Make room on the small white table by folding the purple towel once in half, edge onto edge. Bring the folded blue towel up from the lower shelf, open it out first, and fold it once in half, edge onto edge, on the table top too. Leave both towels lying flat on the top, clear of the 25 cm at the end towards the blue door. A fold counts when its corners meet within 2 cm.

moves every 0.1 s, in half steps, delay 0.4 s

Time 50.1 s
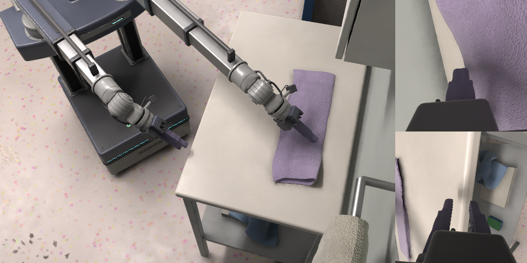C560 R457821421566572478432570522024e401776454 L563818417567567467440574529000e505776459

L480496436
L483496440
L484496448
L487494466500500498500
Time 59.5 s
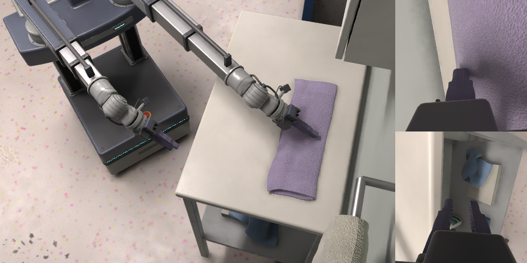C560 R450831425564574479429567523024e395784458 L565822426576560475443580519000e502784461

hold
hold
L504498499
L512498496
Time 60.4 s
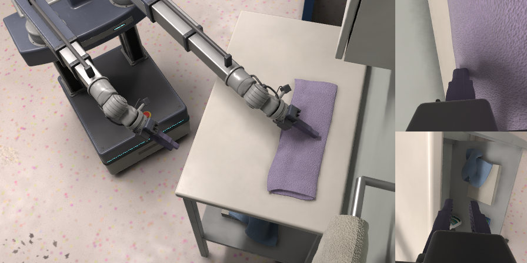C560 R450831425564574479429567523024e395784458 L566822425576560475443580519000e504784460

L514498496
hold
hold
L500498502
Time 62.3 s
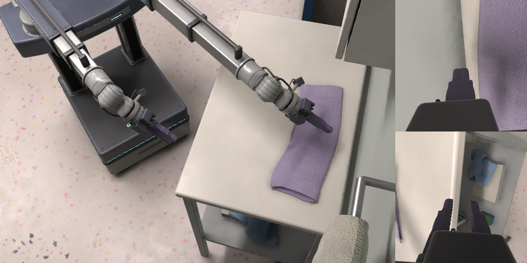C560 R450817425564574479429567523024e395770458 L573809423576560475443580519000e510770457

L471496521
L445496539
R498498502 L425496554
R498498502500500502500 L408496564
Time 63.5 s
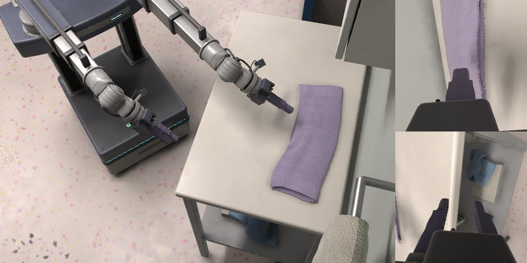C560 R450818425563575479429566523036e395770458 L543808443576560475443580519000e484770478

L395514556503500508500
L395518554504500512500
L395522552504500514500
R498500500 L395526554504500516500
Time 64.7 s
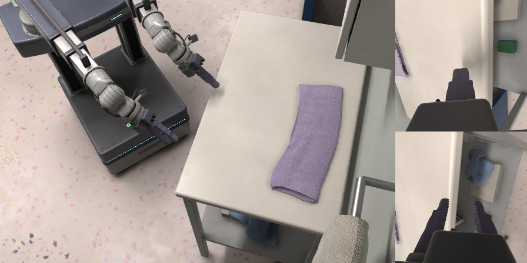C560 R450818425562576479428565523036e396771458 L484820480558579481424561524000e437771515

R500500500502500502500 L470530553514500540500
L468524557514500540500
L466518558514500538500
L469512551511500535500
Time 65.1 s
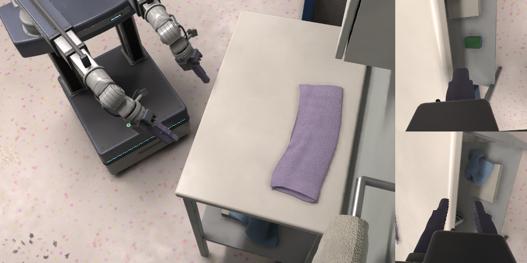C560 R450818425562576479428565523036e396771458 L477829491536592488412538528000e441771520

L472506543509500531500
L482502529508500523500
L490500516506500515500
L497498505
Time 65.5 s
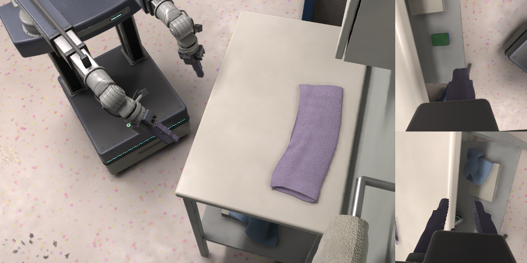C560 R450819425561577480427564524036e396771457 L471833502512599496406512531000e448771525

hold
hold
R500500500 L500500500
R500506500 L500504500
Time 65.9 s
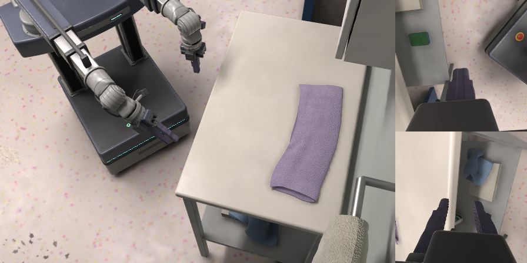C560 R450819425561576480427564524036e396771457 L468833506500600500405500531000e452771525

R500512500e500514500 L500512500e500514500
R500520500e500520500 L500520500e500520500
R500526500e500528500 L500528500e500528500
R498534500e500536500 L500534500e500536500
R498542500e500542500 L500540500e500542500
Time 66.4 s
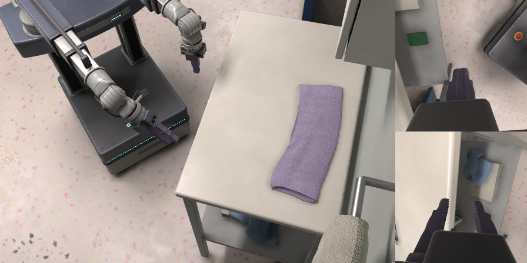C560 R450820425561577480427564524036e396772457 L468834506500600500405500531000e452772525

R500548500e502546500 L500548500e500546500
R500554500e504548497 L500554500e500548500
R500560500e508550497 L500560500e500550500
R500562500e506550497 L498562500e500550500
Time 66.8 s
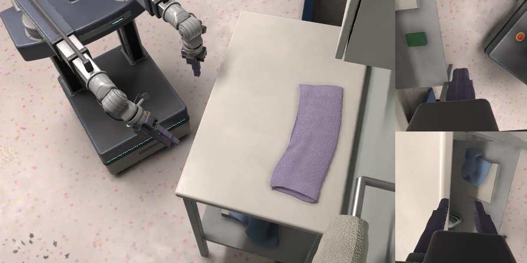C560 R450826425561577480427564524036e396778457 L468841506500600500405500531000e452778525

R500560500e504550499 L498562500e500550500
R498558500e502550500 L500564500e500550500
R498554500e500550500 L500560500e502550500
R500554500e500550500 L500560500e502550500
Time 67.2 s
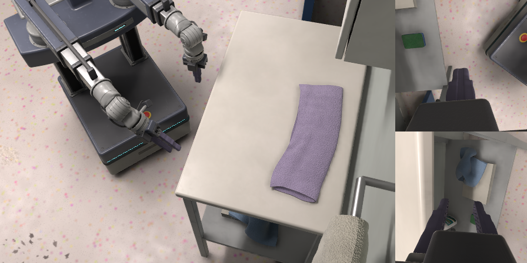C560 R450837425560578481426563524036e397788457 L468851506500600500405500531000e452788525

R500556500e502550500 L498562500e500550500
R500556500e502550500 L500562500e500550500
R498556500e502550500 L500562500e500550500
R500556500e502550500 L500562500e502550500
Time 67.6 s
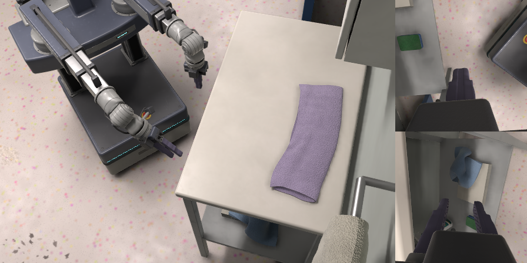C560 R450846425560578481426563524036e397796457 L468860506500600500405500531000e452796525

R500558500e502550500 L500564500e500550500
R500554500e500550500 L500560500e500550500
R498554502e500550500 L500560500e500550500
R498556500e500550500 L500562500e500550502
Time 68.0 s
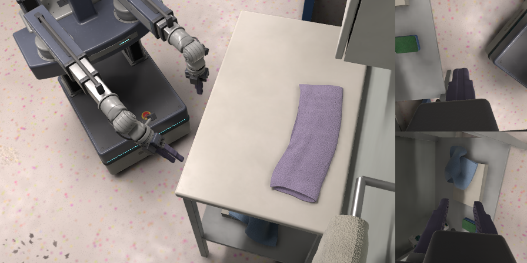C560 R450857425560578481426563524036e397808457 L468871506500600500405500531000e452808525

R500558500e502550500 L498562500e500550502
R500558500e504550497 L500564500e500550502
R500554500e500550500 L500560500e500550500
R500554500e500550500 L500560500e500550500
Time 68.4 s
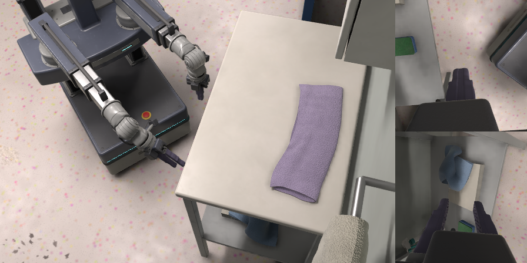C560 R450867425560578481426563524036e397818457 L468881506500600500405500531000e452818525

R500554500e500550500 L498560500e500550502
R500554500e500550500 L498560500e500550502
R500556500e502550500 L500562500e500550500
R500556500e502550500 L500560500e502550500
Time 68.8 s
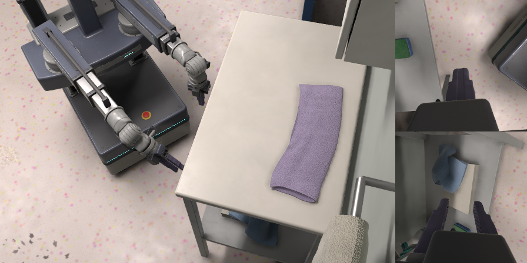C560 R450877425560578481426563524036e397828457 L468891506500600500405500531000e452828525

R500558500e502550500 L500562500e502550500
R498554500e500550500 L500560500e500550502
R498554500e500550500 L500560500e500550500
R498556500e500550500 L500562500e500550500
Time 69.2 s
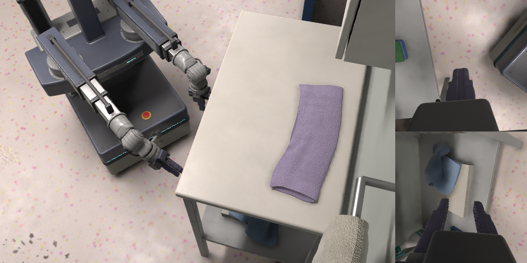C560 R450886425560578481426563524036e397836457 L468900506500600500405500531000e452836525

R500556500e502550500 L500560500e500550502
R500554500e502550500 L500560500e500550502
R500554500e502550500 L500560500e500550502
R500554500e502550500 L500560500e500550502
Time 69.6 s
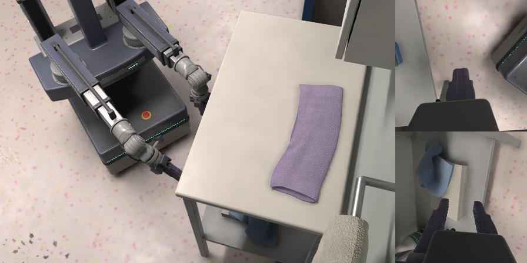C560 R450897425560578481426563524036e397848457 L468911506500600500405500531000e452848525

R500552500e500550500 L500558500e500550502
R500548500e498550502 L500552500e500550502
R500540500e494546503 L498544500e500546502
R500532500e496536503 L498534500e500536502
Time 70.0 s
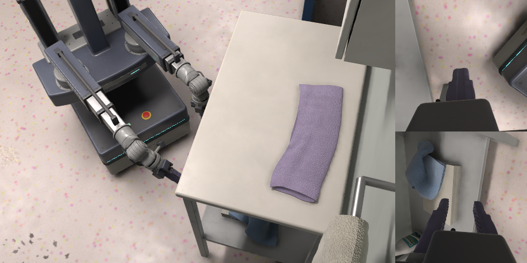C560 R450907425560578481426563524036e397858457 L468921506500600500405500531000e452858525

R500520500e498524500 L500522500e500524500
R500512500e500514500 L500512500e502514500
hold
hold
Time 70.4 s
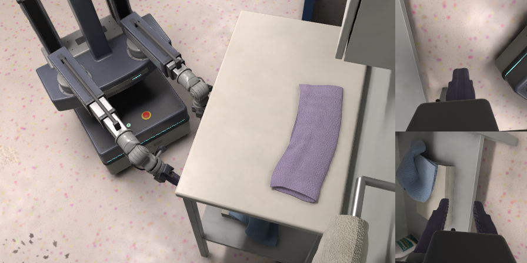C560 R450915425561577480427564524036e396867457 L468930506500600500405500531000e452867525

hold
R512498496
R527500490502502500500
R554502480504506499500
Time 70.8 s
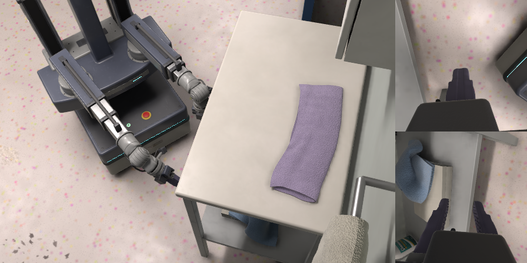C560 R450917425561576480427564524036e396869457 L468932506500600500405500531000e452869525

R573502473506508501500
R586506467509508503500
R590510464509508505500
R592514464511510508500
R592518466510510513500
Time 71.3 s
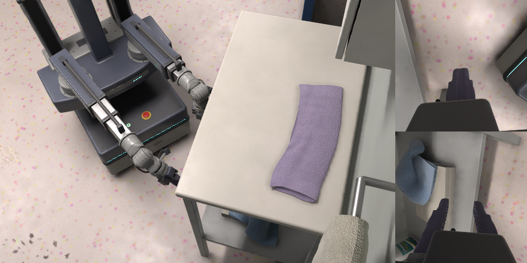C560 R457917423561577480428564527036e405869453 L468932506500600500405500531000e452869525

R584524467511508519500
R577530472512506525500
R559534477511504531500
R546532483511502535500
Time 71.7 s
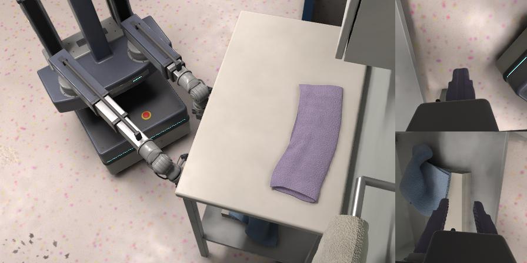C560 R472919417557580482427560534036e419869446 L468932506500600500405500531000e452869525

R532528487509502535500
R525524490509502535500
R515518494509502531500
R512512496508502527500
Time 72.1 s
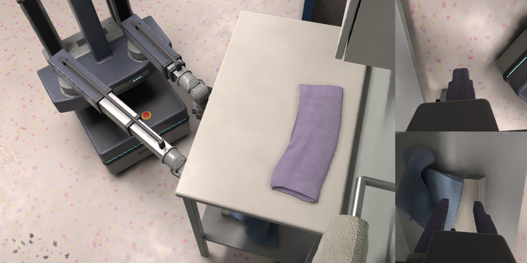C560 R488926410540591486420542542036e447869435 L468932506500600500405500531000e452869525

R504506499505502519500
R502502500504500514500
hold
hold
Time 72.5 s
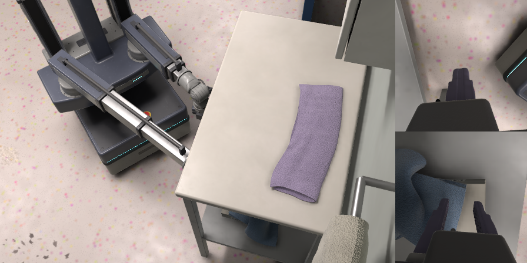C560 R493930409519598492413520545036e463869429 L468932506500600500405500531000e452869525

hold
hold
hold
hold
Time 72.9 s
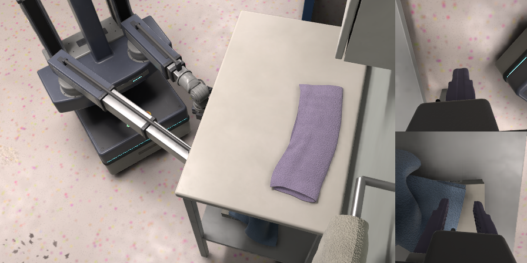C560 R493931408511599495412512546036e467869428 L468932506500600500405500531000e452869525

hold
R500500500 L500500500
L500502500
R500502500 L500502500
R498502500 L500502500
R498504500 L500504500
R500504500 L500504500
R500506500 L498506500
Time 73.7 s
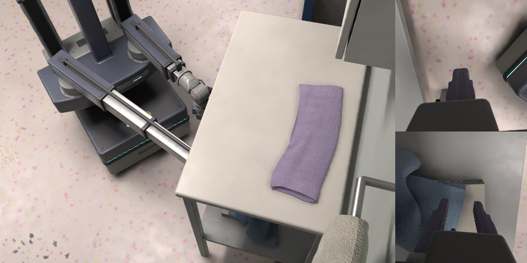C560 R493932408511599495412512546036e467869428 L468932506500600500405500531000e452869525

R500506500 L498506500
R500506500 L500508500
R500506500 L500508500
R500508500 L500508500
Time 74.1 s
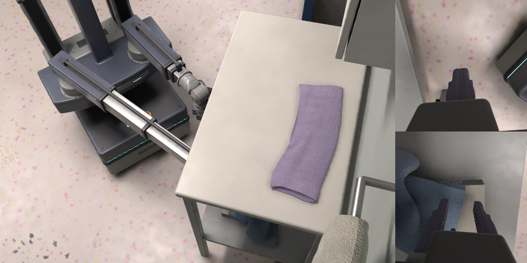C560 R493933408511599495412512546036e467871428 L468933506500600500405500531000e452871525

R498508500 L498508500
R498508500 L500508500
R500510500 L500510500
R500510500 L500510502
